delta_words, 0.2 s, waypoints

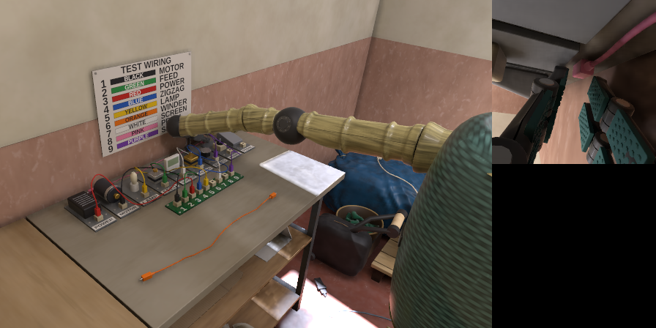R -125 735 1516, 38 50 78, -86 -11 49, 24. Base. Camera 773, 4 50 87, 100 -7 0

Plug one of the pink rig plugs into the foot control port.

R down 2 away 1 tipaway 0 close 24 B500500500
